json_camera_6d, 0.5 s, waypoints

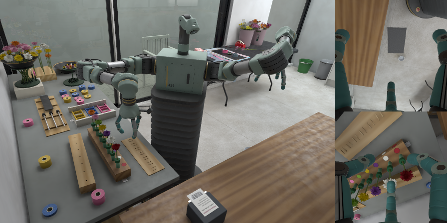R -172 92 1037, -4 86 50, -53 41 -74, 64, tips 0 -40 147, 35 20 147, -34 20 147. L 570 -167 1214, -4 86 51, -98 -14 15, 142, tips 0 82 147, 71 -41 147, -71 -41 147. Base. Camera 858, 4 -86 -51
{"right": {"position": [-0.172, 0.092, 1.037], "rotation": [0.844, 0.298, -0.445, -0.535, 0.406, -0.741], "gripper": 0.064, "thumb": [0.000, -0.040, 0.147], "index": [0.035, 0.020, 0.147], "middle": [-0.034, 0.020, 0.147]}, "left": {"position": [0.570, -0.167, 1.214], "rotation": [-0.202, 0.496, -0.845, -0.979, -0.138, 0.152], "gripper": 0.142, "thumb": [0.000, 0.082, 0.147], "index": [0.071, -0.041, 0.147], "middle": [-0.071, -0.041, 0.147]}, "base": [0.000, 0.000, 0.000]}

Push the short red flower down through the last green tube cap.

{"right": {"position": [-0.129, 0.073, 1.060], "rotation": [0.752, 0.359, -0.552, -0.658, 0.361, -0.661], "gripper": 0.064, "thumb": [0.000, -0.040, 0.147], "index": [0.035, 0.020, 0.147], "middle": [-0.035, 0.020, 0.147]}, "left": {"position": [0.571, -0.167, 1.213], "rotation": [-0.202, 0.495, -0.845, -0.979, -0.138, 0.152], "gripper": 0.142, "thumb": [0.000, 0.082, 0.147], "index": [0.071, -0.041, 0.147], "middle": [-0.071, -0.041, 0.147]}, "base": [0.000, 0.000, 0.000]}
